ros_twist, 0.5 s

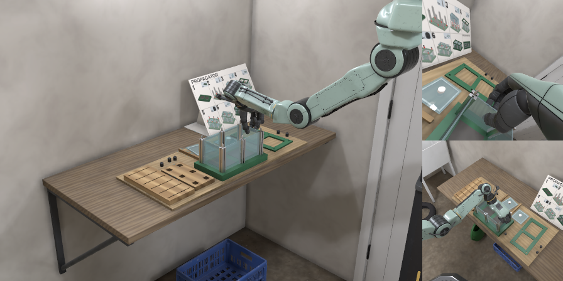R 700 -291 1003, -1 -8 -100, -24 -97 8, 16, tips 20 39 148, 31 73 150, 8 73 150, -13 48 79. Base. Camera -223 1640 1913, 46 -79 -41, -86 -50 0

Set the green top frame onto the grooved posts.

twist: {linear: {x: 0.000, y: 0.000, z: 0.081}, angular: {x: 0.00, y: 0.00, z: 0.00}}
gripper: {position: 0.016}
thumb: {thumb_x: 0.000, thumb_y: 0.000, thumb_z: 0.000}
index: {index_x: 0.000, index_y: 0.000, index_z: 0.000}
middle: {middle_x: 0.000, middle_y: 0.000, middle_z: 0.000}
ring: {ring_x: 0.000, ring_y: 0.000, ring_z: 0.000}
cmd_vel: {linear: {x: 0.000, y: 0.000}, angular: {z: 0.000}}
